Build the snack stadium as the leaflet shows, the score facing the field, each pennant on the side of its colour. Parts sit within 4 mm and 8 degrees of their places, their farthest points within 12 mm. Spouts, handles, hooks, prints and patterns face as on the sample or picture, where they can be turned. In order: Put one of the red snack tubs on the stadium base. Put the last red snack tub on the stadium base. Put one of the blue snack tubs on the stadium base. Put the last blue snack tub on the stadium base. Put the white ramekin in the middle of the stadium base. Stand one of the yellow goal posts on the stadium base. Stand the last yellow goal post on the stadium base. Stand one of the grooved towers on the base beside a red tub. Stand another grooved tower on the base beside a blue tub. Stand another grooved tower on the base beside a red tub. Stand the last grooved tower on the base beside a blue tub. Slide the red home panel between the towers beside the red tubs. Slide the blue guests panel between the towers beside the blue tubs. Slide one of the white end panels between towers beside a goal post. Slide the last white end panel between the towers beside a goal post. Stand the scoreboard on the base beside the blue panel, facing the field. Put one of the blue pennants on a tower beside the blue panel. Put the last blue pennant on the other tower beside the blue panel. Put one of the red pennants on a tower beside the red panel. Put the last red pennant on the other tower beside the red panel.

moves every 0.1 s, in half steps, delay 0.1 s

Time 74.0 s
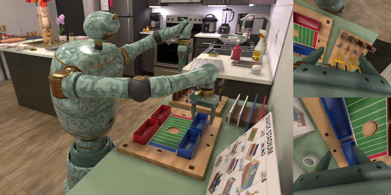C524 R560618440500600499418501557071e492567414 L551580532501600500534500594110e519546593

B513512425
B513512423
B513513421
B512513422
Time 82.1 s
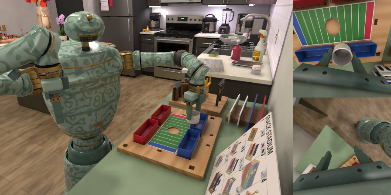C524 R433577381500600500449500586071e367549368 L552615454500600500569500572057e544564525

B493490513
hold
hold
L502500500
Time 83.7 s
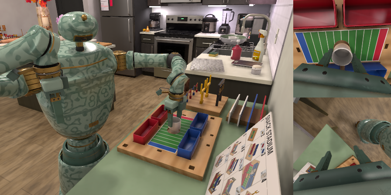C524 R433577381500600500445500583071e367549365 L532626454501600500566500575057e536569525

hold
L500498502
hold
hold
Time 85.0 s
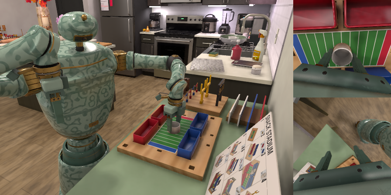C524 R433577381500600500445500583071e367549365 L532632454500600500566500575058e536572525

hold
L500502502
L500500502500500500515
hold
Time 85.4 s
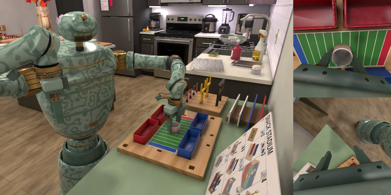C524 R433577381500600500445500583071e367549365 L532632454501600500566500575057e536572525

hold
L500498500
L500494500
L500478500
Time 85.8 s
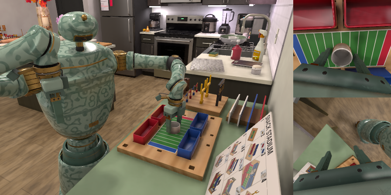C524 R433577381500600500445500583071e367549365 L532632454500600500566500575073e536572525

L500462502
L500446502
L500432502
L504418507
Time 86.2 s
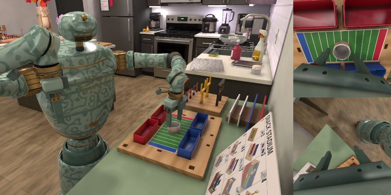C524 R433577381500600500445500583071e367549365 L532623454501600500566500575073e536568526

L514408520
L533426551
L551450580
L562470597
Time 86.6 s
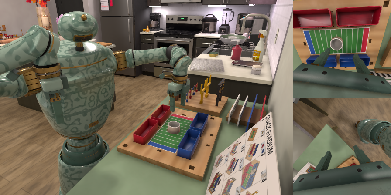C524 R433577381500600500445500583071e367549365 L537606461501600499566500575073e536559531

L563478599
L563480599
L565480599
L565480599
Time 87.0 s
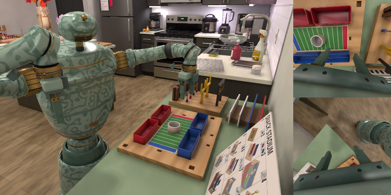C524 R433577381500600500445500583071e367549365 L551601482500600499566501575073e533559549

L565480601
L563480599
L565480599502500499500
L567480600
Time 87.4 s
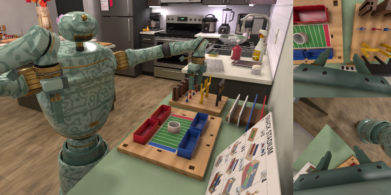C524 R433577381500600500445500583071e367549365 L567596507500600499566500575073e528561565

L565480599
L565480601
L565480599
L567478600
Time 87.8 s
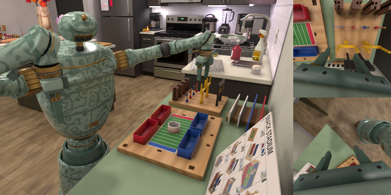C524 R433577381500600500445500583071e367549365 L579592525500600499566501575073e526561568

L565480599
L561480592
L553486582
L536502556
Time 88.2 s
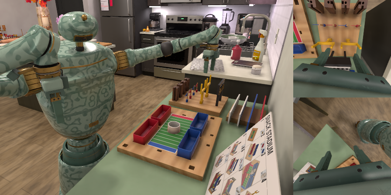C524 R433577381500600500445500583071e367549365 L592588546499600499566501575073e527560566

L520518529
L508516510
L501506502
L500500502
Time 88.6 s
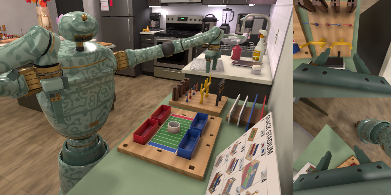C524 R433577381500600500445500583071e367549365 L596591552500600500566500575073e529560563

hold
R500498502 L500498500
R498488501e500492502 L498488500e498492500
R496470501e499478506 L498470501499500498500e497480497
R495454503499500498500e498464508 L497454503e497468493
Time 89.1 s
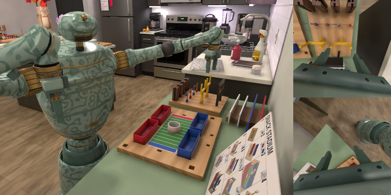C524 R433576381500600500445500583071e367548365 L596590552500600500566500575073e529559563

R497448503e498456510 L496448501e499458487
R498458501500500500500e498458510 L498458501e497460487
R500464500e498462508 L500464498e499462485
R502460499e500458508 L500460498e498458483
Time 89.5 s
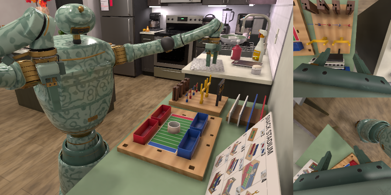C524 R432566382501600499445501583071e367539368 L595580552501600499566500575073e528551561

R500462498e498458508 L500460500e498456483
R500472498500500500500e498464508 L500470500502500500500e498460483
L500490498e501484488
hold
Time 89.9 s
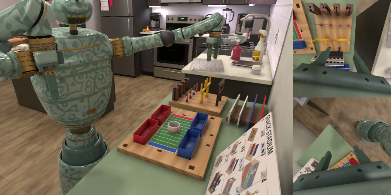C524 R433558381500600499445501583071e366531369 L595572552501600500566500575073e528542557

L502502500
R500496500500500500500
R498496501
L498498501500502500460
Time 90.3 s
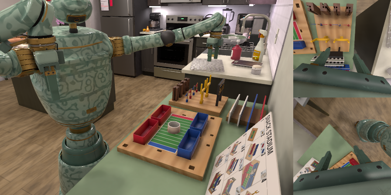C524 R433558381500600500445500583071e366530369 L596573552501600500566500575073e528542557

L498508500500516500500
L498520500500532500500
L498530501500546500500
L498534501500554500500
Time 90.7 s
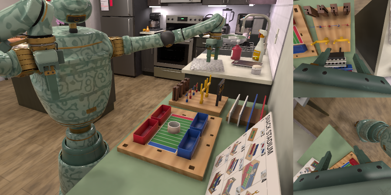C524 R433558381500600500445500583071e366530369 L596575552501600500575499567073e528544558

L498536500500558502500
L498536500500558502500
L496536499498556500500
L496536501498556500500
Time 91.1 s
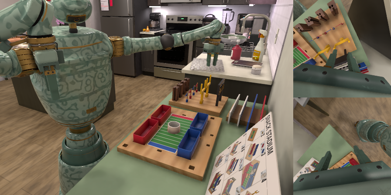C524 R433558381500600500445500583071e366530369 L595583552500600500595500530033e527549560

L498536501500558500500
L498536500500558500500
L498538500500556500500
L496544501500556500500
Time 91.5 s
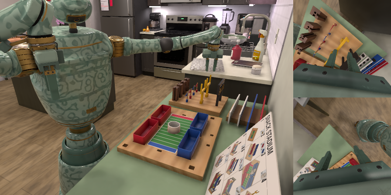C524 R433558381500600500445501583071e366530369 L595591551500600500599500487033e526554563

L498554501498548500500
L498560501498536500500
L498552501500520500500
L498540501
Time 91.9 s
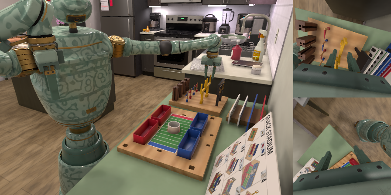C524 R433558381500600500445501583071e366530369 L595602551500600500589500454033e525559565

L500522500
L500506500
hold
hold
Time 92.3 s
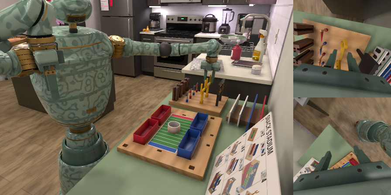C524 R433558381500600500445501583071e366530369 L595608551499600500587500451033e524561565

L498510500500500498500
L498522500
L498532500
L500534500
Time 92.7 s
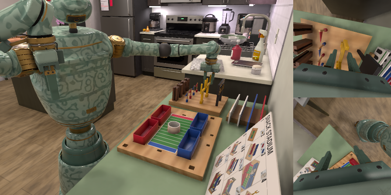C524 R433558381500600500445501583071e366530369 L594611551500600500587500451033e524562566

L500526502
L498516500498500500467
L498508500
hold
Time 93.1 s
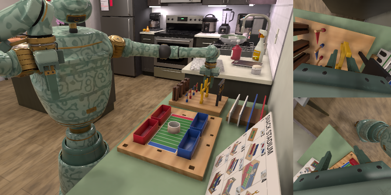C524 R433558381500600500445501583071e366530369 L594617551500600500587500451014e524564566

hold
L500496500
L500482500
L500464500
L500442502
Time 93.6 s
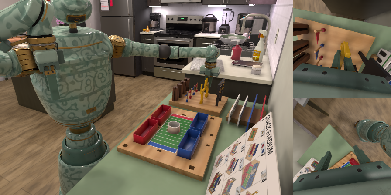C524 R433558381500600500445500583071e366530369 L595615551500600500587499451012e524564566

L500426502
L500408500
L499396498
L494390492502496500500
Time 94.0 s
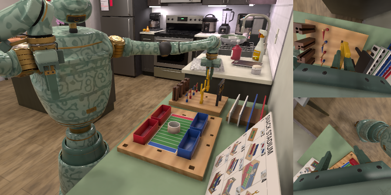C524 R433558381500600499445501583071e366530369 L595600551501600499587499451012e525558565

L486394482502486500500
L470406462500470500500
L456424442500456500500e492460517
L447454430500446502500e489466522
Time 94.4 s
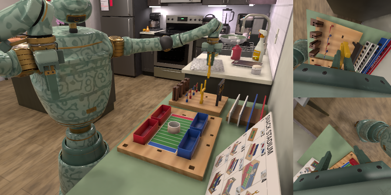C524 R433558381500600500445501583071e366530369 L591578547501600500592499461012e526550564

L438482422499440504500e489480520
L436498421499436504500e492488515
L437500419497436503500
L437500419498438501500
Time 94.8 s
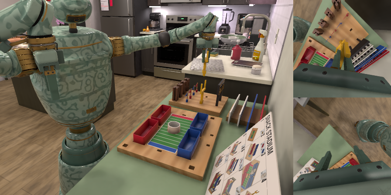C524 R433558381500600500445500583071e366530369 L579572531502600501600498504012e524545568

L437502419500438502500
L437502419500436502500
L439502420500436502500
L437508418498436501500
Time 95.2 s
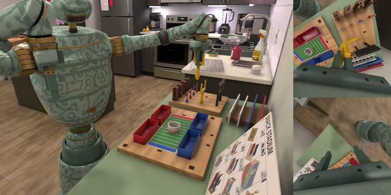C524 R433558381500600500445500583071e366530369 L567572514501600501588498548012e524542566

L438518422498440501500
L446532432498448501500
L457546445500458502500
L470558462500470502500
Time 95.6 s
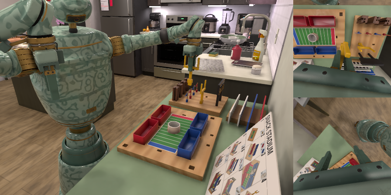C524 R433558381500600500445501583071e366530369 L554575498501600501559499581012e526540561

L479560475498480501500
L487562487498488501500
L492564492498494501500
L495564497
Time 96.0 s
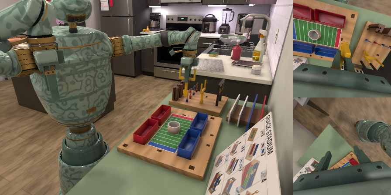C524 R433558381500600500445501583071e366530369 L550588492500600501544499590012e527544559

L498566500500498500500
L500566500
L498562500
L498552501
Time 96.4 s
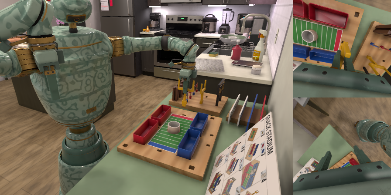C524 R433558381500600500445501583071e366530369 L549603491500600501543500590012e527549559

L498540501
L500522502
L500506500
hold
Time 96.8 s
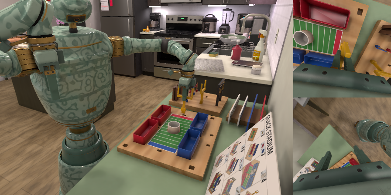C524 R433558381500600500445501583071e366530369 L549612491500600501543500590012e527553559

hold
L502504500499502498500
L506508501
L505510503
L501508502
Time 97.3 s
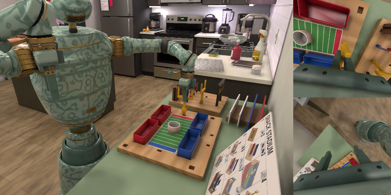C524 R433558381500600500445501583071e366530369 L550613491501600500544500590012e527554559

L500508500
L498508500
L498510500
L500514502
